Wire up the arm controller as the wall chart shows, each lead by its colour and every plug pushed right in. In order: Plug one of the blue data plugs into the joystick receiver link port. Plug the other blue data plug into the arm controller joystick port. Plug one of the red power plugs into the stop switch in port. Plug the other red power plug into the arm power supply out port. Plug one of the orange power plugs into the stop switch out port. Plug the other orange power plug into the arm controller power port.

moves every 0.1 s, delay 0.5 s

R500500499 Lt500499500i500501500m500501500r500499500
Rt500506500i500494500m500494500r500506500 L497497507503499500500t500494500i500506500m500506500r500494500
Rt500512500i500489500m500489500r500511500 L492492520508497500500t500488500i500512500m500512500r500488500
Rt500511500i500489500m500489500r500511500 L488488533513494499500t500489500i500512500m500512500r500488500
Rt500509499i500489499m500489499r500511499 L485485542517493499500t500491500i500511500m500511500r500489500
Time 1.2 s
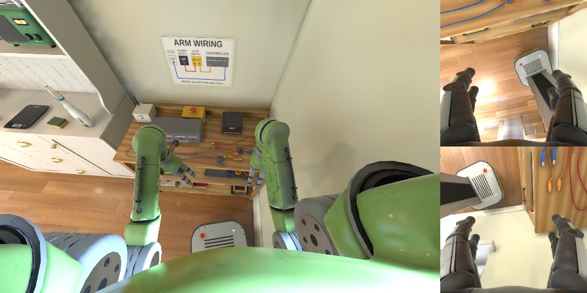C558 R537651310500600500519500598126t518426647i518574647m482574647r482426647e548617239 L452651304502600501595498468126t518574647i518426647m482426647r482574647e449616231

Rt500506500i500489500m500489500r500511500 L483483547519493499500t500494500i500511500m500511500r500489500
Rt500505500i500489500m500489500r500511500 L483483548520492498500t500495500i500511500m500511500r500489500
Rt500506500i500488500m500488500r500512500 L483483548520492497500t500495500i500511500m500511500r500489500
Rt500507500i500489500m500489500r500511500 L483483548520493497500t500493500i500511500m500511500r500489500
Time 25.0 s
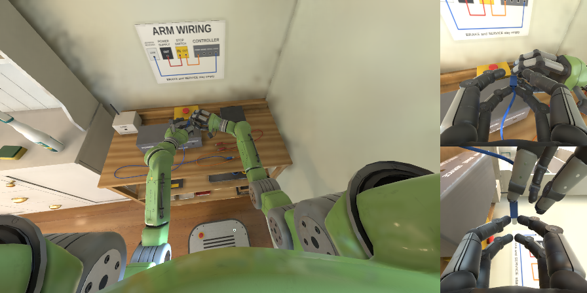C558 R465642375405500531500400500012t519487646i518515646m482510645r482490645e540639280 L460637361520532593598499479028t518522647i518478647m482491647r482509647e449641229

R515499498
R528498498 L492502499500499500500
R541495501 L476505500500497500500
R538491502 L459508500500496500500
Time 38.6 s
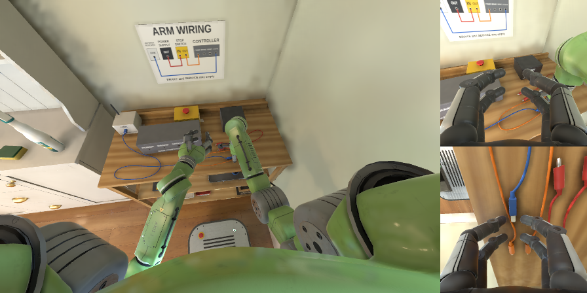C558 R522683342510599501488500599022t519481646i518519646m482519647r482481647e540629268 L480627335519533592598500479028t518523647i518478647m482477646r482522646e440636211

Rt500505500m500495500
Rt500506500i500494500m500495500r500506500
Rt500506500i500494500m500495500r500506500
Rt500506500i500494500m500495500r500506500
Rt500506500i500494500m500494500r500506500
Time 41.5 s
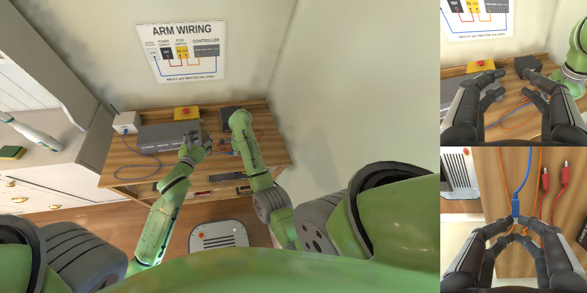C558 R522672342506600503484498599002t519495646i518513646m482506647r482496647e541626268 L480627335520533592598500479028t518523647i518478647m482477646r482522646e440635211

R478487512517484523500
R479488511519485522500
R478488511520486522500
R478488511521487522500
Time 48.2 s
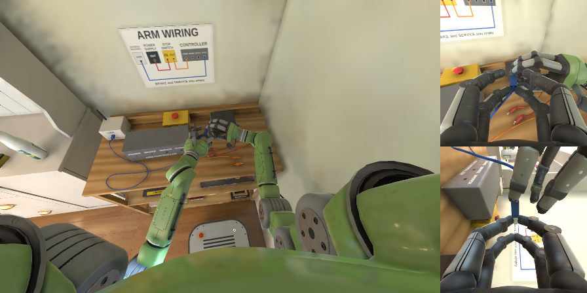C558 R487642360405500531500400500002t518495646i518513646m482506647r482496647e547642264 L482636346521532592597502477028t518523647i518478647m482489647r482510647e444639219

Rt500499500i500501500m500501500r500499500
Rt500498499i500501499m500501499r500498499
Rt500498499i500502499m500502499r500498499
Rt500494500i500505500m500506500r500494500
Rt500488500i500511500m500512500r500487500
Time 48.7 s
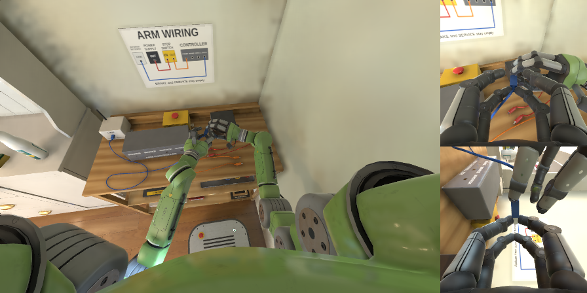C558 R487642360405500531500400500003t518495646i518513646m482506647r482496647e547642264 L482636346521532592597502477028t518522647i518478647m482491647r482509647e444639219

Rt500488501i500511501m500512500r500486500
Ri500506500
Ri500501500r500495500
Rt500499500i500497500
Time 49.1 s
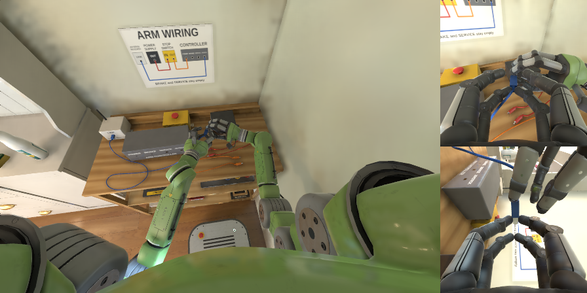C558 R487642360405500531500400500008t518492646i518515646m482508647r482493647e547642264 L482636346521532592597502477028t518522647i518478647m482491647r482509647e444639219

R502499499i500496500
R510499498
R520499497 L498501498
R534497499 L490508492500497500500
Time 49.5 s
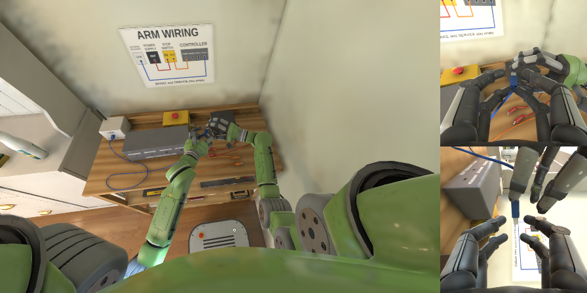C558 R487642360405500531500400500030t518480647i518526647m482520647r482480647e547642264 L482636346521532592597502477028t518522647i518478647m482491647r482509647e444639219

R542493502 L480516485500493499500
R533487500 L470524480500489499500
R514483497499500500500 L464529476500487499500
R490487498491501499500 L461532475500486499500
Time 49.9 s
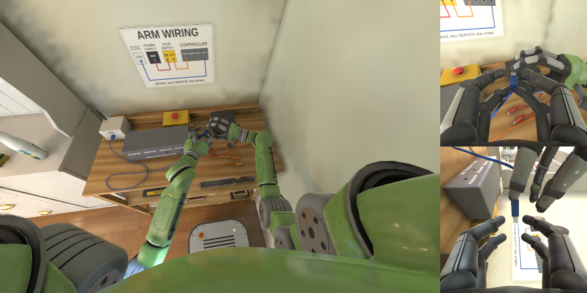C558 R489642360405500531500400500028t518479647i518522646m482522647r482479647e547642263 L482636346521532592597502477028t518522647i518478647m482491647r482509647e444639219

R471494499481502497500 L460533475500486500500
R463500501474504496500 L461534478500486500500
R463502502471506496500 L465535483500486499500
R463503502469508496500 L476532494501489499500
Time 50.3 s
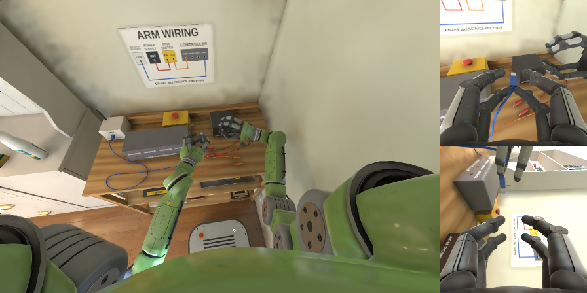C558 R503639360405500531500400500027t518479647i518522646m482522647r482479647e550641264 L473643341513532594599501486028t518522647i518478647m482491647r482509647e442638210

R463503502469509496500 L489525504501494500500
R464504502469511496500 L496515506
R463504502470512496500 L498508504
R463504501471514496500
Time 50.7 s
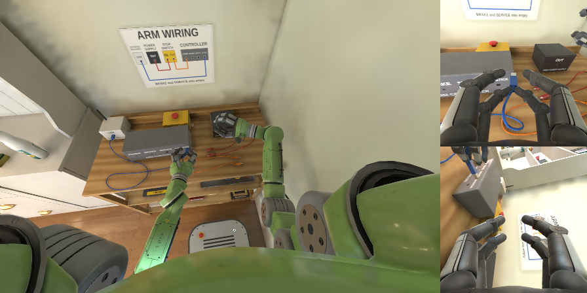C558 R494637361406511533497403524027t518479647i518522646m482522647r482479647e548639264 L457657331495533594600500505028t518522647i518478647m482491647r482509647e440636198

R463504501472515496500
R463505502472517496500
R463505502473518496500
R463506502474519496500
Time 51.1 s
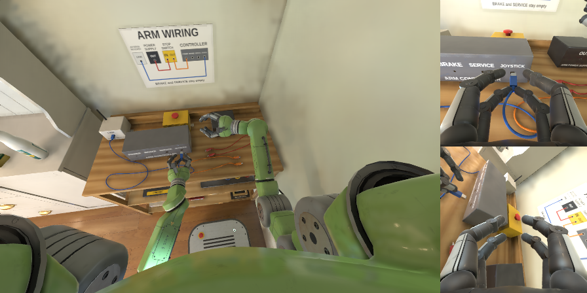C558 R478639362412532535498424565027t518479647i518522646m482522647r482479647e544636266 L450668331486532594599499515028t518522647i518478647m482491647r482509647e441638198

R464508502475520496500
R468513501477521496500
R473517501479521496500
R485518500487514497500
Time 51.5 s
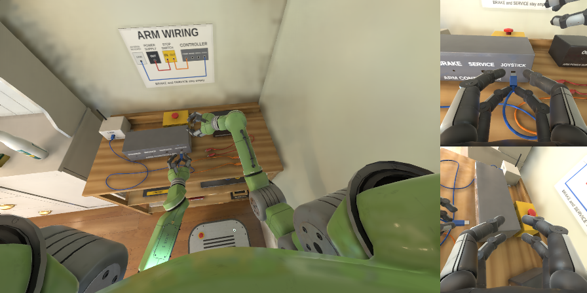C558 R463642363422552535512457590027t518479647i518522646m482522647r482479647e538630272 L450669332485532594599499516028t518522647i518478647m482491647r482509647e441639199

R496517499
R501516498
R502512499
R502510499
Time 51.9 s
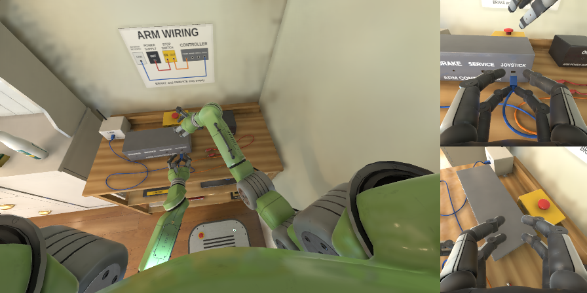C558 R448647364435569533537491592027t518479647i518522646m482522647r482479647e527622279 L450669332485532594599499516028t518522647i518478647m482491647r482509647e441639198

R501510499
R501510499
R501513499
R501515499
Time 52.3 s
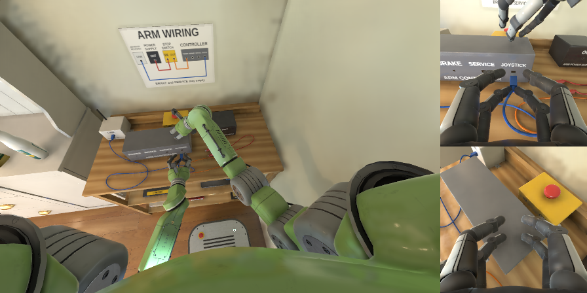C558 R444654364441574532548500588027t518479647i518522646m482522647r482479647e524621281 L450669331486532594599499516028t518522647i518478647m482491647r482509647e442639198

R501517499
hold
R501518499
Rm500499501
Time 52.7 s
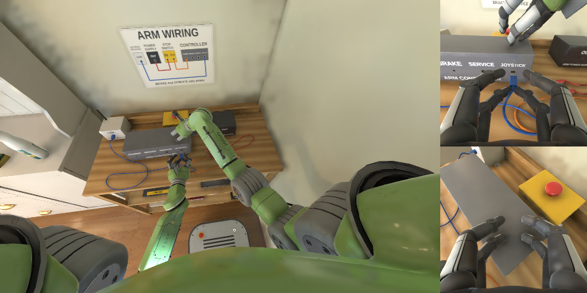C558 R444657365441574533548500588027t518479647i518522646m482522646r482479646e524622281 L450669332485532594599499516028t518522647i518478647m482491647r482509647e441639199

hold
Rr500500502
Rm500499502
L500501503
L500502504
hold
Rr500500502
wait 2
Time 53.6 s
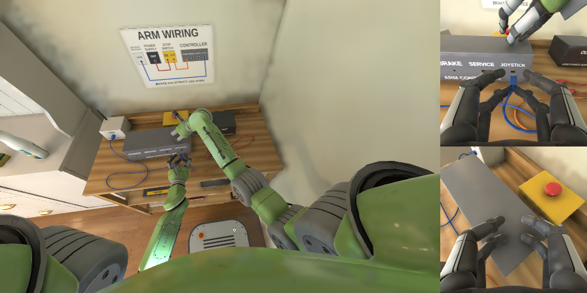C558 R443657365440573533548499588027t518479647i518522646m482522646r482479646e523622282 L449669332485532594599499515028t518522647i518478647m482491647r482509647e441639200

L498503505500500501500
L497506508
L496508510501501501500
L496508509501501501500
L497506508
Rr500499501 L498504507
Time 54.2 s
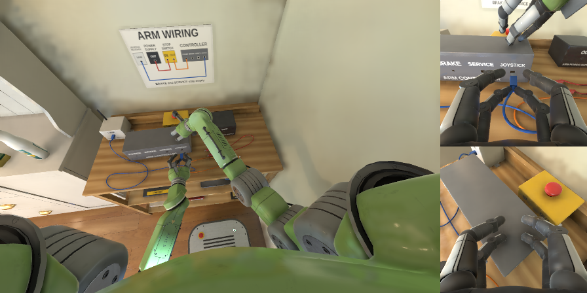C558 R443657365440573533548499588027t518479647i518522646m482521647r482479647e523622282 L450669333485532594599499515028t518522647i518478647m482491647r482509647e441639200

L499503506500500500500
L499501505
L499501504
R500518499 L498501504
